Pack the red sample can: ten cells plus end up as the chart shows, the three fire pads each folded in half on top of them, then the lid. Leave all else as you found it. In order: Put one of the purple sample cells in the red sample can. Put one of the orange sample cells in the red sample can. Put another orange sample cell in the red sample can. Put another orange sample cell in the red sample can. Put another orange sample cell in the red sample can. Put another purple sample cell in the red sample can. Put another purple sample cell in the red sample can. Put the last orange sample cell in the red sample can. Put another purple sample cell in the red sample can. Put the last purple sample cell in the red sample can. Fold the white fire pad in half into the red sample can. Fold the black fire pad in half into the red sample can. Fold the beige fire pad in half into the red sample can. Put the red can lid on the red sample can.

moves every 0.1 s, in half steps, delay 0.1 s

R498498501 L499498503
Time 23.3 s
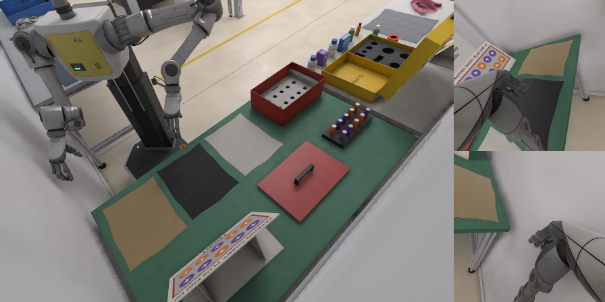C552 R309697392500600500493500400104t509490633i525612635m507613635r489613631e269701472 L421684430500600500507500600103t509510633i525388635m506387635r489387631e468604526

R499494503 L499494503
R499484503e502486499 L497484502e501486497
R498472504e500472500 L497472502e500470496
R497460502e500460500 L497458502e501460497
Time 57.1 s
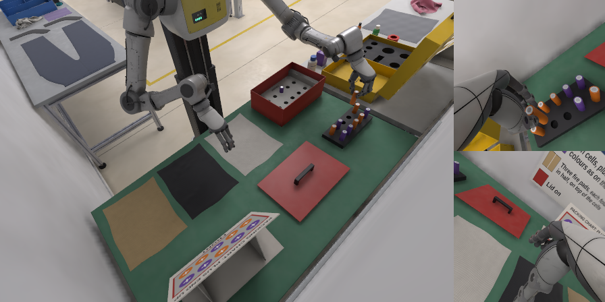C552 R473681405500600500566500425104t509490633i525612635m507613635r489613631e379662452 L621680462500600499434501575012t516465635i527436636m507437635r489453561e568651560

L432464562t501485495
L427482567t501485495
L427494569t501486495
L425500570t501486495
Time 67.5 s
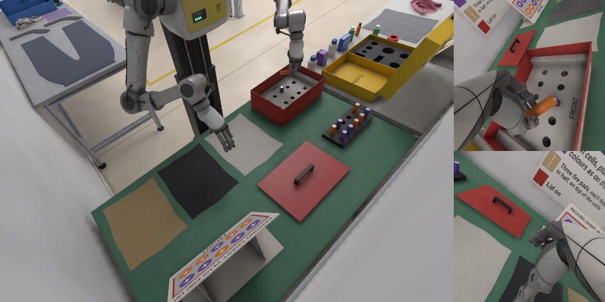C552 R473681405500600500566500425104t509490633i525612635m507613635r489613631e379662451 L562687517500599511501489599015t516465634i526433635m507434635r489454560e559634624

Lt501483495
Lt501483495
Lt501483495
Lt501483495
Lt501483495
L497498499t501483494
Lt501483494
Lt501483494
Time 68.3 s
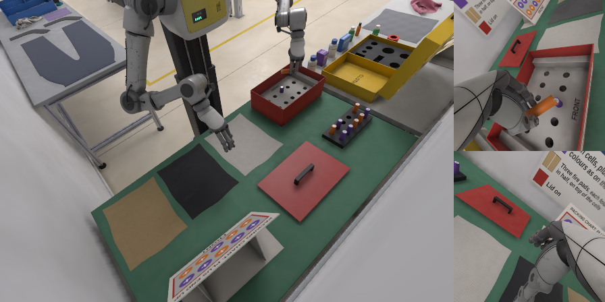C552 R473681405500600500566500425104t509490633i525612635m507613635r489613631e379662451 L562686516500599511501489599015t516465634i526433635m507434635r489454560e560633623

Lt501483495
Lt501484495
Lt501484495
Lt501483495
Rr500498500 Lt501483495
Rr499479500 Lt501483495
Ri501500500r499445485 Lt501483495
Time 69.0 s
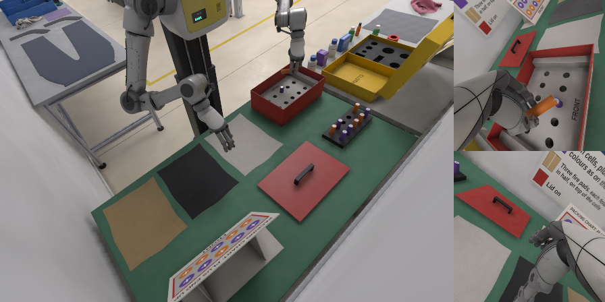C552 R473681405500600500566500425104t509490633i525612635m507613635r489611631e379662451 L562686516500599511501489599015t516465634i526433635m507434635r489454560e560633623

Rr500437458 Lt501483495
Rr501456444 Lt501483495
Rr502484457 Lt501483495
Lt501483495
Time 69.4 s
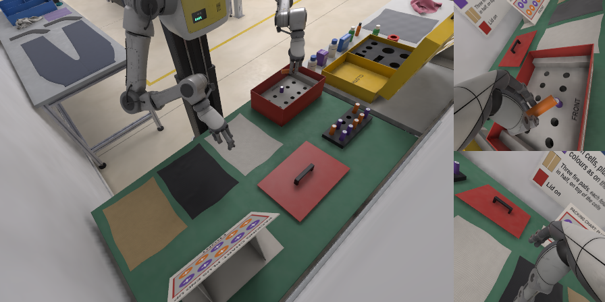C552 R473681405500600500566500425104t509490633i526612635m507613635r488544583e379662451 L562686516500599511501489599015t516465634i526433635m507434635r489454560e560633623

Rr501500494 Lt501483495
Rt501504501i500498501m500498500 Lt501483495
R499496503t501507501i500494501m500495500 L497498499t501483495
R503494505t502510500i500491500m500492500 L497496499t501483494
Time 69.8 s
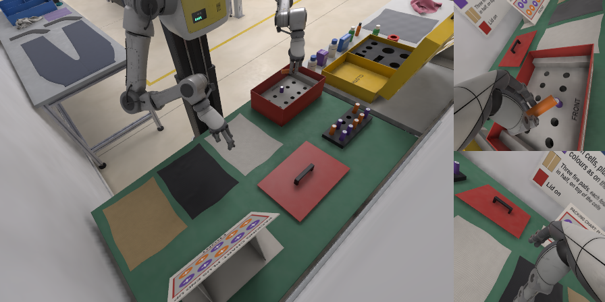C552 R473681405500600500566500425103t509492634i526611635m507612635r490543572e379662451 L562686516500599511501489599015t516465635i526433635m507434635r489454560e560633623

R508492509t502510500i500492499m500490500 L497496499498500501500t501483494
R512490514500498500500t502510500i500495498m500489500 L498494497t501483495
R517486518t502510500i500495499m500489500 L498494497499498503500t501483495
R522484522500498500500t502510500i500493500m500489500 L496494498497496506500t501483495
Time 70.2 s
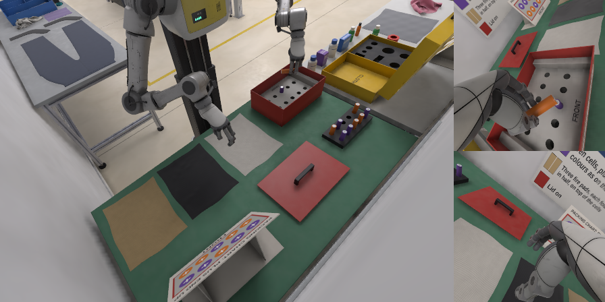C552 R475679407500600500566500425078t511505634i526600635m506599635r490543572e381663451 L562685515499599510501490599015t516465634i526433635m507434635r489454560e561633623

R525482525500496500500t502511500i500490500m500489500 L496494498495496507500t501483495
R529478527500496500500t502510500i500489500m500489500 L498492497494494510500t501483495
R534474531500496500500t502510500i500489500m500489500 L497490495493494511500t501483495
R536474535500496500500t501509500i500489500m500489500 L497490495494494513500t501483495
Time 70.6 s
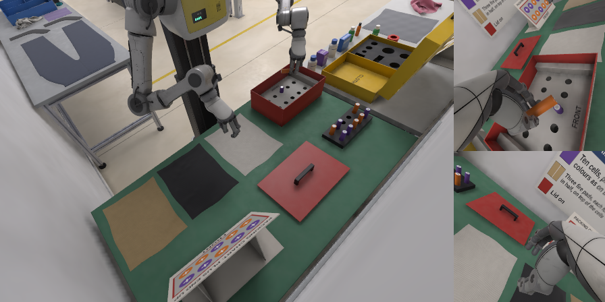C552 R483675413500600500568500427049t513519634i526586635m506583635r490543572e389665449 L562684514491599506497494600015t516465635i526433635m507434635r489454560e560632624

R536474535500496500500t500503500i500489500m500495500 L497492495493492516500t501483495
R538472534502494499500t500502500i500495500m500496500 L497492495491490517500t501483495
R536472535502494499500t500502500i500496500 L497492495489488518500t501483494e487504510
R536474535500494500500t500505499m500496499r500500499 L497490495489488520500t501483494e487504510
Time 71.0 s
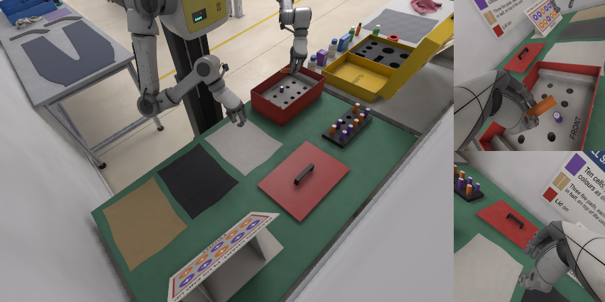C552 R490670420500600500571500429037t514523634i526577635m506577635r490543572e397666448 L561683513481598500492499600015t516465635i526433635m507434635r489454560e560632625

R536474535500494500500t500499500i500499500m500499500 L497492495489488520500t500483495
R536474535500494500500t500501500 L498492497489488520500t500483495
R536476535500494500500t500508499i500496499m500496499r500500499 L498492497488488523500t500483495
R534476536500494500500t500500501i500499500m500501500r500500501 L498492497486488524500t500483495
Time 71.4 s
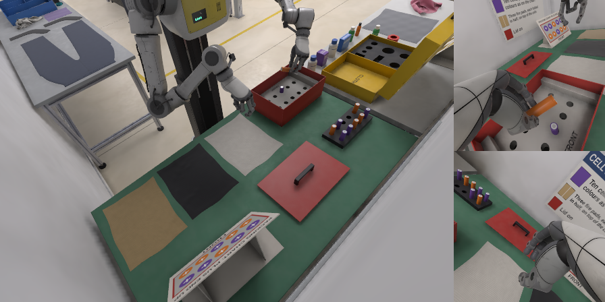C552 R498664427500600500574500432034t514525634i526576635m506575635r490543571e408666447 L561681511466593489482505598015t516465634i526434635m507434635r489454560e557632627

R535476538502492499500t500499500i500501500 L496494498486486524500t500483495i499507498
R535478538502492499500t499496501i500502501 L496494498486486524500t500483494
R533478539500494500500e550494495 L495494496487486526500t500483494
R533480539500494500500 L497492495485486527500t500483495
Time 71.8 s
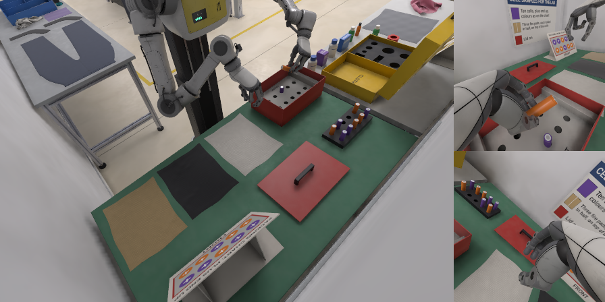C552 R507660435500600500577500436034t514526634i526576635m506576635r490543572e419666446 L560680510451584476471511595015t516465634i526433635m507434635r489454560e554632630

R533480539500492500500 L495494496485484527500t500483495
R534480540502492499500 L495494496485484527500t500483495
R533482541502492499500 L496494498485486527500t500483495
R533482541500492500500e543484491 L496494498485486527500t500483495
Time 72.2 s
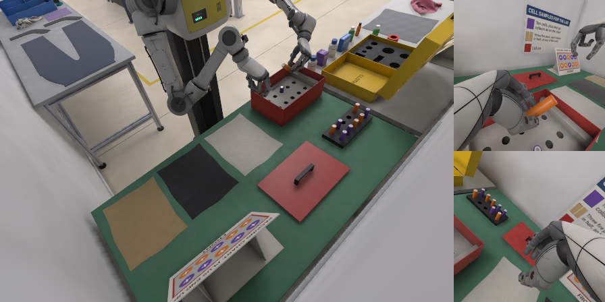C552 R515656445500600500581500441034t514526634i526576636m506576635r490543572e432665447 L559678508438567460457514589015t516465634i526434635m507434635r489454560e549635632

R534484543500492500500e541476475 L495496496485486527500t500483495
R533484541502494499500e540472468 L494496494485484527500t500483495
R531486542502494499500e539472471 L494496494487486526500t500483494
R532486544502492499500e541470475 L493494495486486524500t500483494
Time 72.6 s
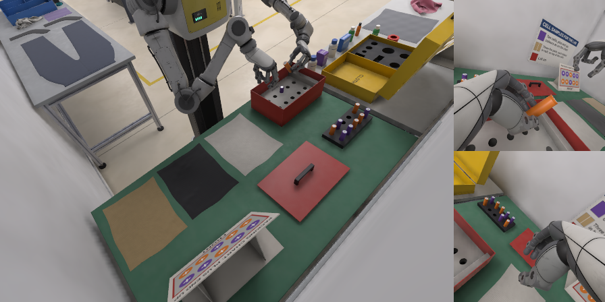C552 R523652454500600500583500445034t514526634i526575636m506576635r490543572e441659442 L558676506431549446445513582015t516465635i526434635m507434635r489454560e542640632

R533488546502492499500e542470476 L494494497486486524500t500483495
R530488545502492499500e543468478 L494496497488486523500t500483495
R530488545500494500500e542468481 L494496494488488523500t500483495
R530490545500494500500e543466482 L493494492488488523500t500483495
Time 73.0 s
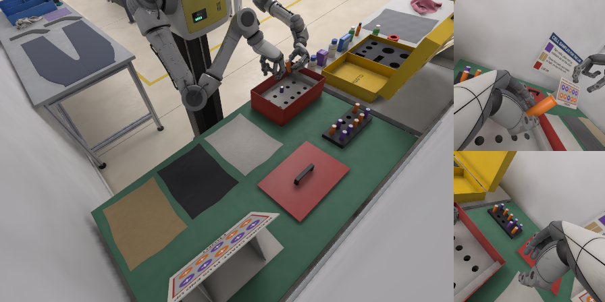C552 R530651462499600500586501449034t514526634i526575636m506576635r490543572e448654438 L558675505430533437436511576015t516465634i526434635m507434635r489454560e535644631

R530490545502494499500e542466485 L493494495489490520500t500483495
R528492546502494499500e543466487 L493496495490490519500t500483495
R528492546502494499500e544464489 L492494493490490519500t500483495
R528494546501494497500e542462490 L492492493491490517500t500483495
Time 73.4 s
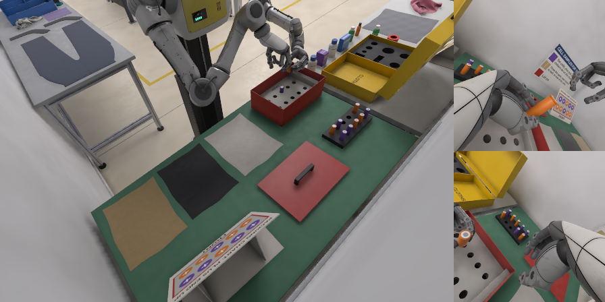C552 R538649474499600500588501453034t514526634i526575636m506576635r490543572e460644434 L557674503432515428428505569015t516465635i526434635m507434635r489454560e526651629

R528494549501494497500e544460493 L493492495492492514500t500483495
R528496549502494499500e545460498 L493492495494492513500t500483494
R528496549502494499500e546458499 L494494494494494510500t500483494
R527498547e545458502 L493494492494496510500t500483495
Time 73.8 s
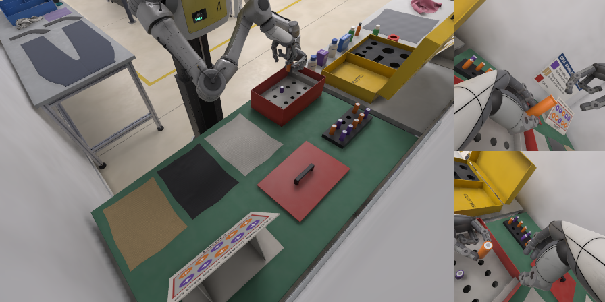C552 R544649483500600500590500457034t514526634i526575636m506576635r490543572e467638433 L556672502435506424424502565015t516465634i526434635m507434635r489454560e522653628

R523498544500496500500e543458503 L493492492495496507500t500483495
R522498543500496500500e539460503 L492492493496496505500t500483495
R519498538502496499500e535458501 L493492495t500483495
R514498533502496499500e531458498 L495494496t500483495
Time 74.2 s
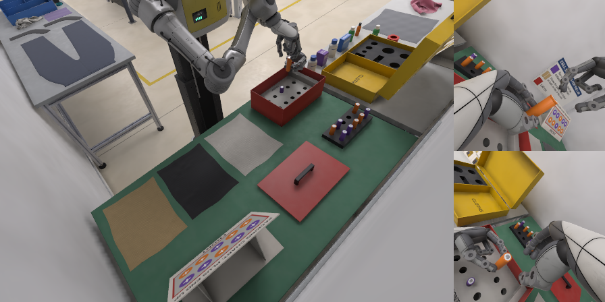C552 R550649492499600500591500459034t514526634i526575636m506576635r490543572e477629434 L555671500437500422422500563015t516465634i526434635m507434635r489454560e520655627

R511498524e525464500 L495494496t500483495
R509498520e519472501 L495494496t500483495
R504498516502498499500e513478499 Lt500483495
R500500509e510480497 Lt500483495
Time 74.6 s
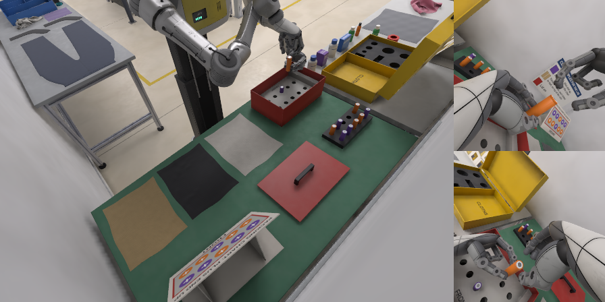C552 R553649497500600500592500460034t514526634i526575636m506576635r490543572e482621434 L555670499437500422422500563015t516465635i526434635m507434635r489454560e520655626

R499498503 Lt500483494
Lt500483494
Lt500483494
Lt500483495
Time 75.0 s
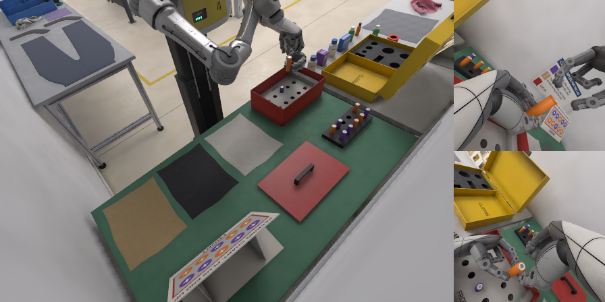C552 R553649498500600500592500461034t514526634i526575636m506576635r490543572e484619434 L555670499437500422422500563015t516465634i526434635m507434635r489454560e520654626

Lt500483495
R497504502e503492498 Lt500483495
R498510501e503486494 Lt500483495
R497514499e504482491 Lt500483495
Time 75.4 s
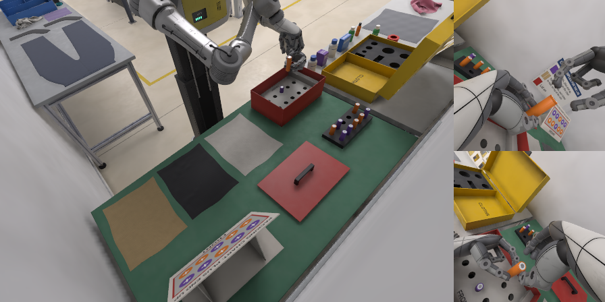C552 R553650498500600500592500461034t514526634i526575636m506576635r490543572e484618434 L555670499437500422422500563015t516465634i526434635m507434635r489454560e520655626

R497514499e502486492 Lt500483495
R497514499e501496497 Lt500483495
R496514500e498504501 L496496500t500483495
R496514500 Lt500483494
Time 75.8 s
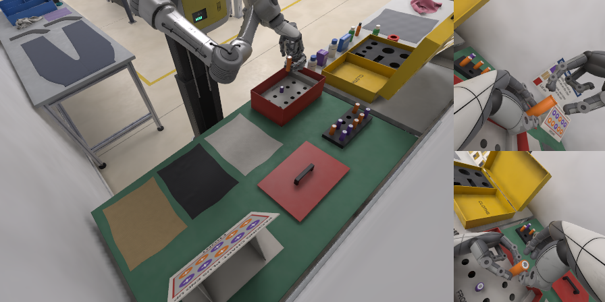C552 R553654498500600500592500461034t514526634i526575636m506576635r490543572e484616432 L555670499437500422422500563015t516465634i526434635m507434635r489454560e520655627

R497516502 Lt500483494
R497516502 Lt500483494
R498514501 Lt500483495
R497512499 L497498499t500483495
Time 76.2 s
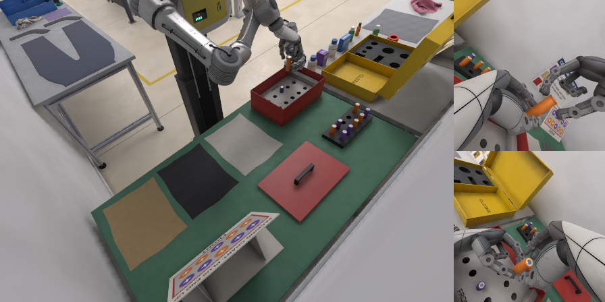C552 R553657498500600501592501461034t514526634i526575636m506576635r490543572e483618432 L555670499437500422422500563015t516465634i526434635m507434635r489454560e520654627

R496512500 Lt500483495
R496508500 Lt500483495
Lt500483495
Lt500483495
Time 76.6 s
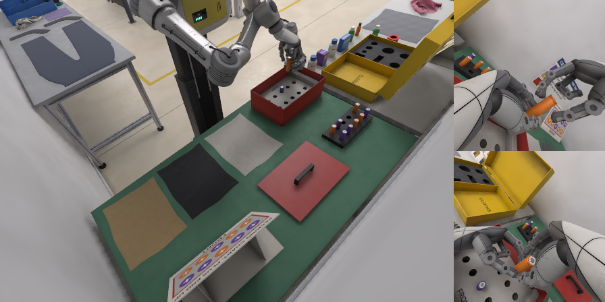C552 R553659498500600500592500461034t514526634i526575636m506576635r490543572e482619432 L555670499437500422422500563015t516465634i526434635m507434635r489454560e520655627

Lt500483494
Lt500483494
R499498498 Lt500483494
Lt500483495
Lt500484495m499510495
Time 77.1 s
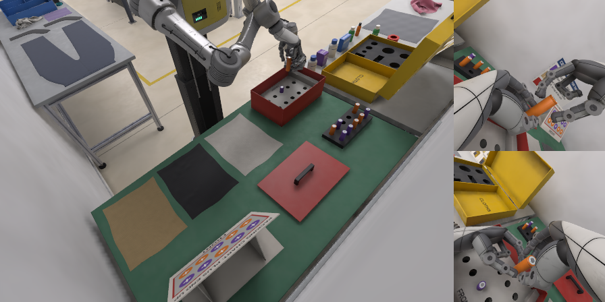C552 R553659498500600501592500461034t514526634i526575636m506576635r490543572e482619432 L555670499437500422422500563015t516465634i526434635m507434635r489454560e520655627

R497498499 Lt500484495
Lt500483495
Lt500483495i499506498m500509496
Rt501504500i500497500m500499500 Lt500483494
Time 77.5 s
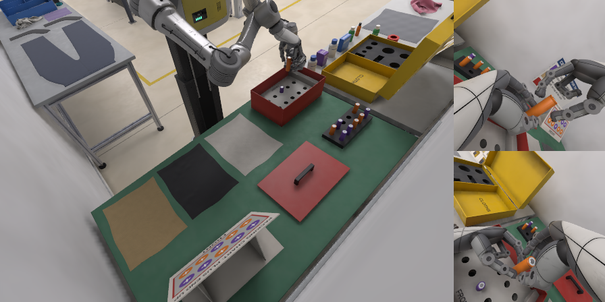C552 R554659498500600501592500461034t514526634i526575636m506576635r490543572e482619432 L555670499437500422422500563015t516466634i526434635m506434635r489454560e520655627

Rt501507500i500494500m500495500 Lt500483494
Ri500494500 Lt500483494
Rt501505500i500494500m500495500 Lt500483495
Rt501505500i500494500m500495500 Lt500483495
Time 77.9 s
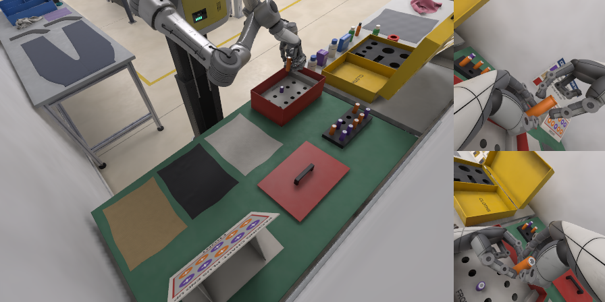C552 R554659498500600501592500461022t515532635i526570636m506571635r490543572e482619432 L555670499437500422422500563015t516466634i526434635m507434635r489454560e520655627

Rt501505500i500494500m500495500 Lt500483495
Rt500500499i500493500m500495500 Lt500483495
Ri500498499m500495500 Lt499483495
Rm500495500 Lt499483494
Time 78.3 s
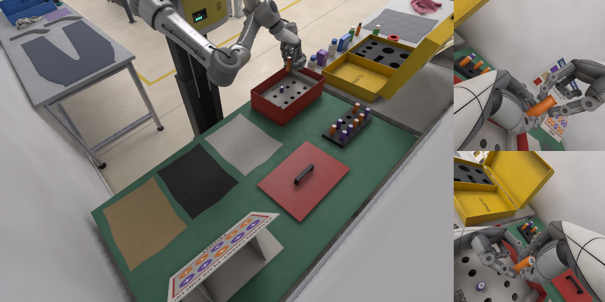C552 R553659498500600501592500461016t516533635i526564636m506566635r490543572e482619432 L555670499437500422422500563015t516466634i526434635m507434635r489454560e520655627

Rt501506499i499496499m500500499r500500499 Lt500483494
Rt501512497i499493498m500498498r500500497 Lt500483494
Rt501515496i499492498m500496497 Lt499483494
Rt501513497r500500497 Lt499483495
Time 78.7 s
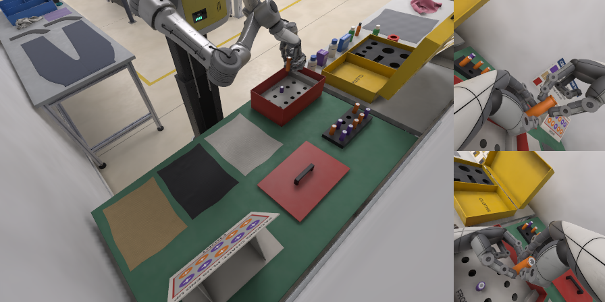C552 R554659498500600501592500461014t516534634i526563636m506565635r490543571e482619432 L555670499437500422422500563015t516466634i526434635m507434635r489454560e520655627

Rt501513497r500500497 Lt499483495
Rt501512497i498492498m500495498r500500497 Lt499483495
Rt501513496r500500497 Lt499483495
Rt501513496r500500497 Lt499483494
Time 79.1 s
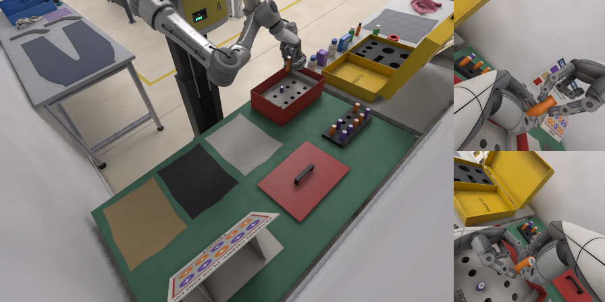C552 R553659498500600501592500461013t516535634i526562636m507565635r490543566e482619432 L555670499437500422422500563015t516466634i526434635m507434635r489454560e520655627

Rt501514496i498491497r500501497 Lt499487496i499505498m500507497
Rt501514496m500494498r500501497 Lt500496499i500502500m500502499
Rt501514496 Lt500501500i500499500m500499500
Rt501515496r499501498
